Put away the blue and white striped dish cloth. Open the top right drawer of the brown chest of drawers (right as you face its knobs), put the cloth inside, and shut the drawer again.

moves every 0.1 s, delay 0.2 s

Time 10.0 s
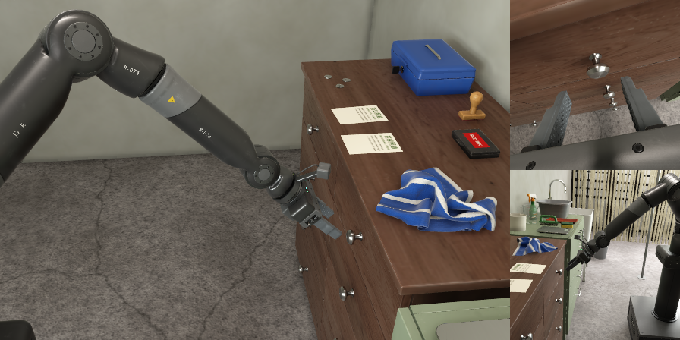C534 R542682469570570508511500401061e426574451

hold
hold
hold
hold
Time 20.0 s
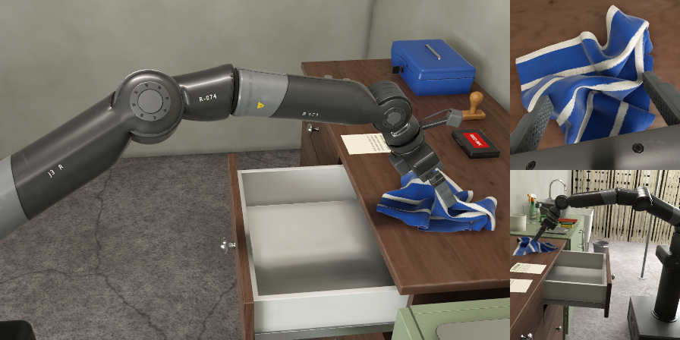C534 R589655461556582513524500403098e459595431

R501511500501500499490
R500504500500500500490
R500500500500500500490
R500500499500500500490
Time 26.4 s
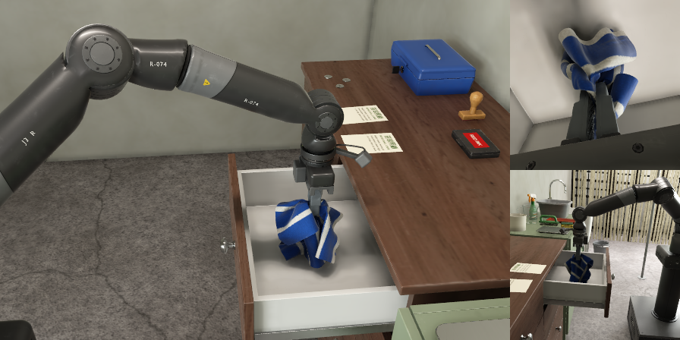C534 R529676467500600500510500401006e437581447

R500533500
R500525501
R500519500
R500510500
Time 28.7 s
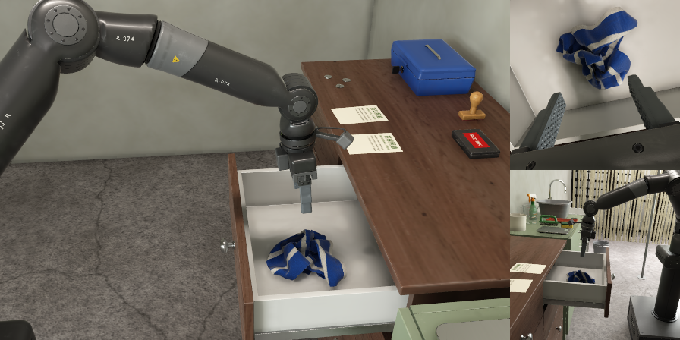C534 R519659466514599501510500401075e416561446

R451499495501500488500
R451500495501500489500
R452502495501500489500
R454509496501500487500
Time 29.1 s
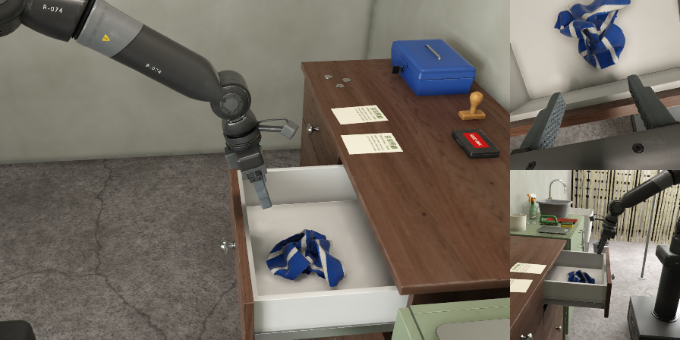C534 R498658463532595503510500401075e393548442

R458517496501500485500
R472530498501500484500
R488541499502501484500
R501545500502501486500
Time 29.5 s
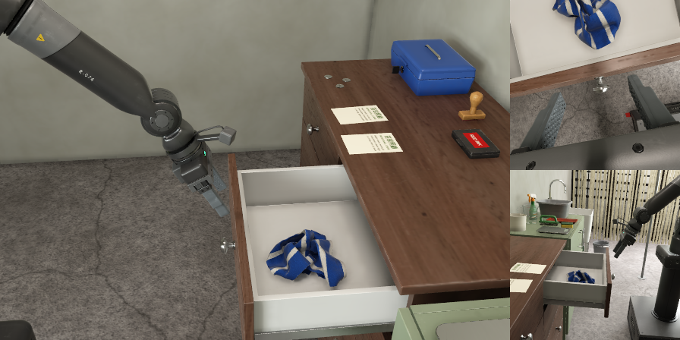C534 R479663461551586505511500401075e376546441

R507542501501500488500
R508533501501499491500
R505523501501500494500
R503511500501500497500
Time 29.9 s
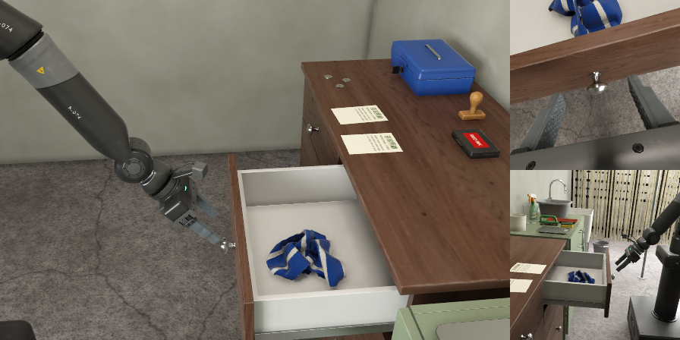C534 R479682461567574506510499400075e386555451

hold
hold
hold
R508500501
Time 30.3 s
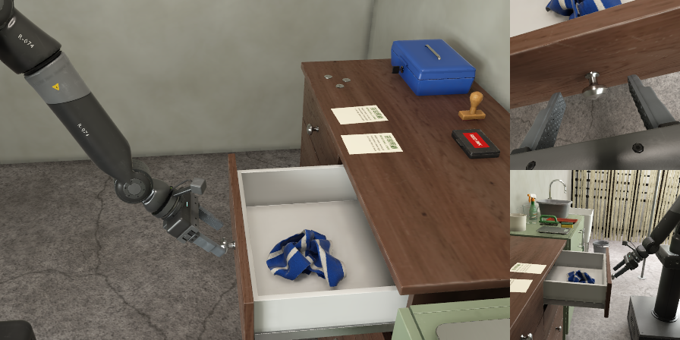C534 R480686461570571507510500401075e388558453

R517500502
R523500502
R527499503
R536499504
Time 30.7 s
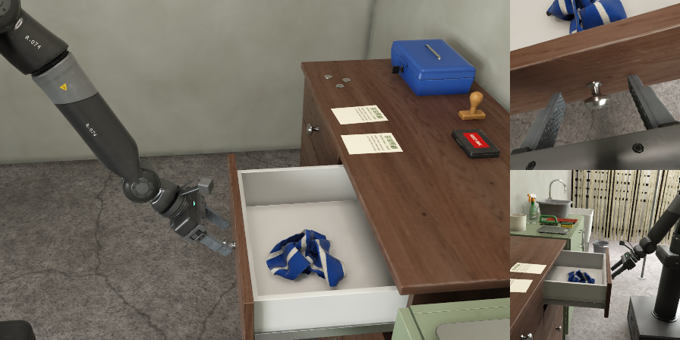C534 R486686462570571507510500401075e393559453

R544499504
R549499505
R550499505
R550499505
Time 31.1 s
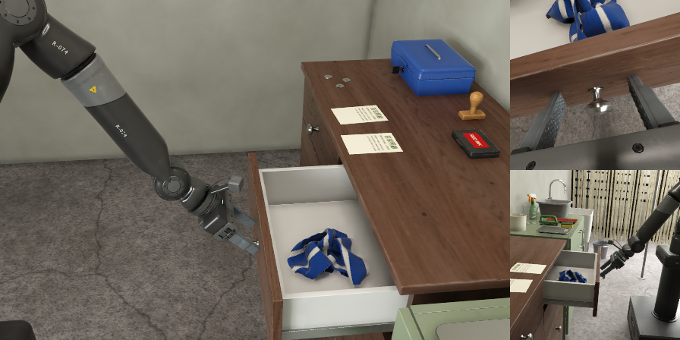C534 R504686464570571507509500400076e404562453

R550499505
R550499505
R550499505
R549499505
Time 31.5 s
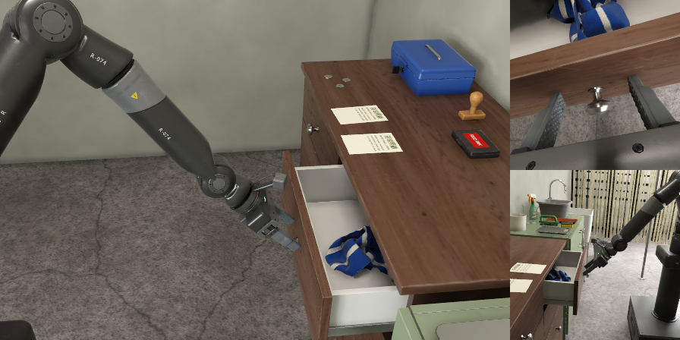C534 R525686466570571507510500400075e418569452

R548499505
R543499505
R536499504
R526499503
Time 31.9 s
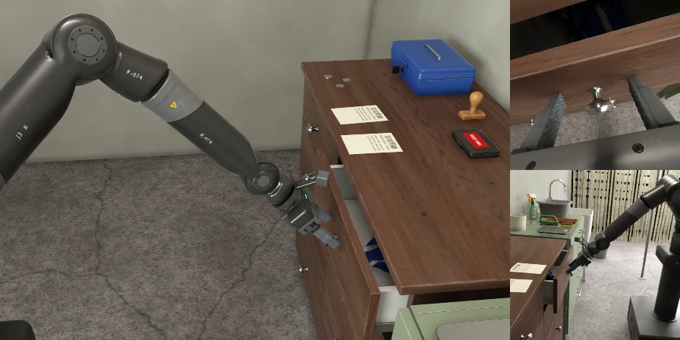C534 R546686468570571507510500400076e430578451

R519499502
R514499502
R511500501
R506500501
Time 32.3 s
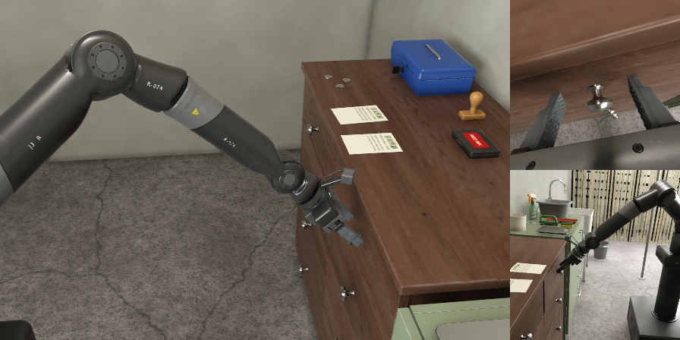C534 R555686469570571507510500401075e436583450

hold
hold
R496498500500499499500
R486494499
R471488498500499499500
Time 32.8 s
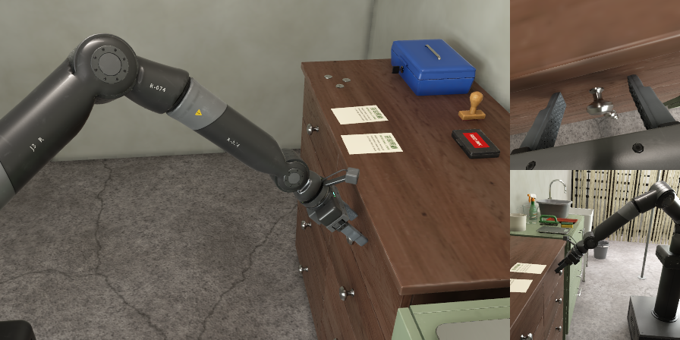C534 R555686469570571507509500400075e435583450

R461482496
R460476496
R465473496500499500500
R473478497
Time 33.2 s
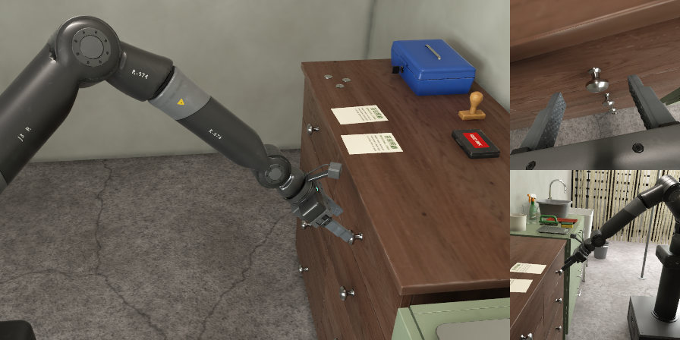C534 R542680468571570508511500401075e424571450

R482485498
R491492499
hold
hold
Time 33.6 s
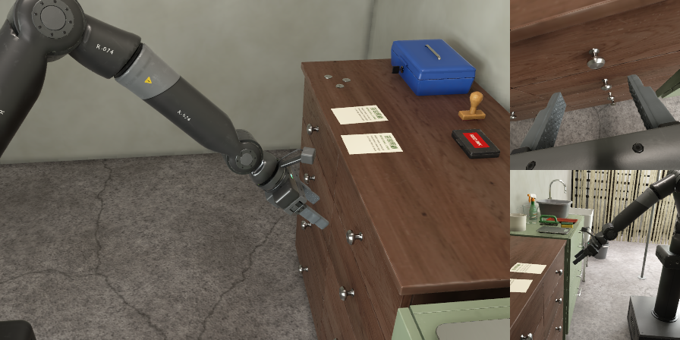C534 R532671467571570508512500401075e416563448

hold
hold
hold
hold
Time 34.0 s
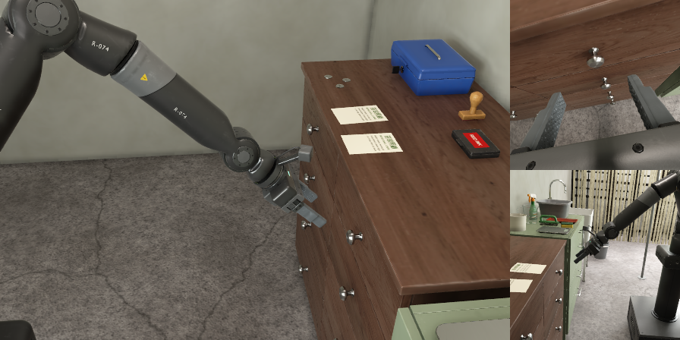C534 R532671467570570508511500401075e416563448

hold
hold
hold
hold
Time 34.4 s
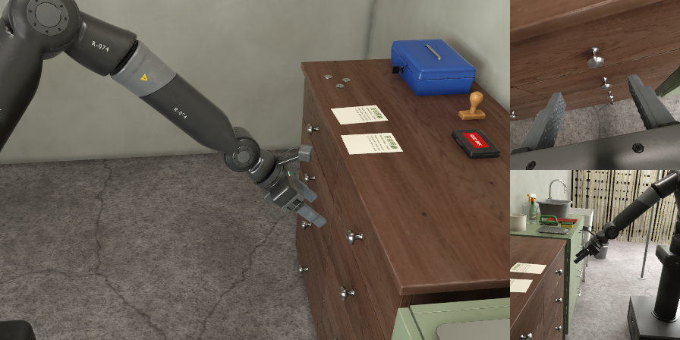C534 R532671467570570508511500401075e416563448

done
